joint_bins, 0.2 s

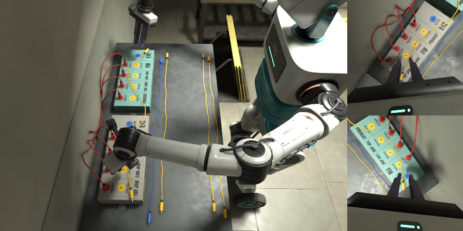R joints 103 35 -114 56 -66 68 -31, 658 -290 145, 23 16 -96, 73 -68 6, 27. L joints 103 39 -113 56 -67 69 -32, 650 325 147, 22 -16 -96, -70 -71 -5, 27. Torso joints 386. Base. Camera 474 661 971, 1 -55 -83, -100 -3 1

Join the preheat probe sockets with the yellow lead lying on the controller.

130 111 124 104 125 153 111 53 128 111 125 99 127 155 105 54 128 128 128 128
